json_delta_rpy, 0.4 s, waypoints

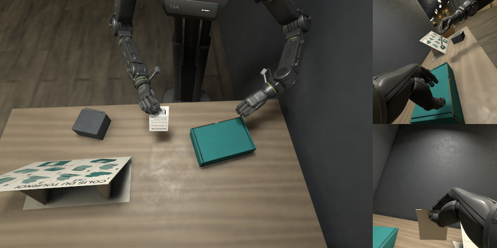R 461 -80 212, 57 67 -49, 70 -8 71, 0, tips 12 36 103, 16 43 105, 3 48 103, -10 52 102, -23 52 91. L 381 265 158, 9 -25 -96, -64 72 -25, 35, tips 13 -15 104, 18 -63 105, 3 -64 105, -11 -64 103, -23 -65 92. Base. Camera 804 40 829, -43 -1 -90, -11 99 4

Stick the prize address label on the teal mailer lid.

{"right": {"position": {"x": 17.1, "y": 111.7, "z": -7.6}, "rotation": {"roll": 0.5, "pitch": 0.5, "yaw": 1.0}, "thumb": {"thumb_x": 2.2, "thumb_y": 7.7, "thumb_z": -2.9}, "index": {"index_x": 0.5, "index_y": -9.1, "index_z": -4.2}, "middle": {"middle_x": 0.2, "middle_y": -2.2, "middle_z": -1.1}, "ring": {"ring_x": 0.0, "ring_y": 0.6, "ring_z": 0.0}, "little": {"little_x": -0.1, "little_y": 0.0, "little_z": 0.0}}, "left": {"position": {"x": -0.4, "y": -0.3, "z": 0.2}, "rotation": {"roll": -0.1, "pitch": 0.0, "yaw": 0.0}, "grip": 0.43, "thumb": {"thumb_x": 0.0, "thumb_y": 0.1, "thumb_z": 0.0}, "index": {"index_x": 0.0, "index_y": -0.2, "index_z": 0.1}, "middle": {"middle_x": 0.0, "middle_y": -0.1, "middle_z": 0.0}, "ring": {"ring_x": 0.0, "ring_y": -0.7, "ring_z": 0.0}, "little": {"little_x": 0.0, "little_y": -0.4, "little_z": 0.0}}, "base": {"forward": -0.3, "left": 0.2, "turn_left": 0.0}}
